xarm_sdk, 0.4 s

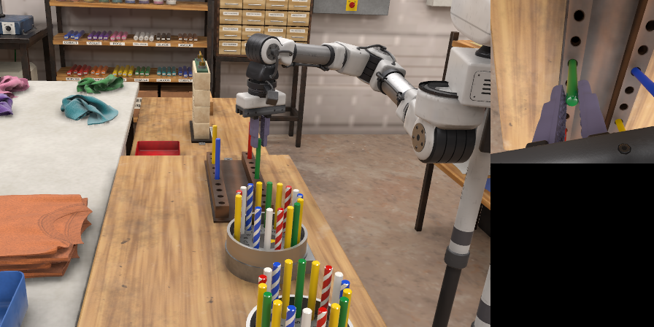R 643 -86 132, 0 -1 -100, 78 63 -1, 14. Base. Camera 463 1104 555, 16 -91 -37, -98 -19 4
arm.set_servo_cartesian([643.4, -86.3, 132.5, -179.6, 0.2, 128.8])
arm.set_gripper_position(111)
base.move(0.0, 0.0, 0.0)

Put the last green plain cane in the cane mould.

arm.set_servo_cartesian([643.4, -86.2, 142.5, -179.5, 0.2, 128.8])
arm.set_gripper_position(4)
base.move(0.1, -0.1, 0.0)
